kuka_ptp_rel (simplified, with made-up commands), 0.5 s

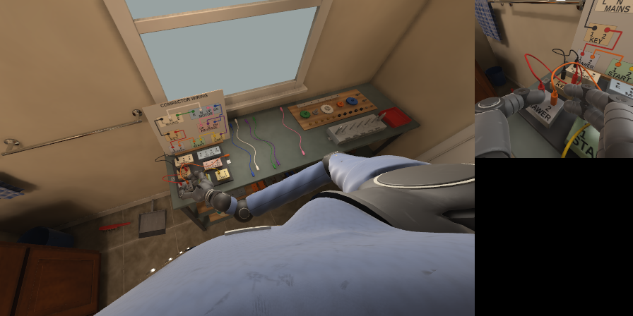R joints 30 35 -100 119 49 -39 114, 541 99 923, 75 53 -41, 58 -82 1, 29, tips 0 -26 158, 15 25 160, -15 28 160. Torso joints 933. Base. Head -19 58. Camera 119 -28 1734, 49 -17 -85, -33 -94 0

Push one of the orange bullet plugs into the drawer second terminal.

PTP_REL {A1 2.00, A2 2.09, A3 0.96, A4 7.64, A5 -0.32, A6 -6.24, A7 -3.57}
GRIP(28.3)
SET_middle({middle_x 0.0, middle_y -3.4, middle_z 0.7})
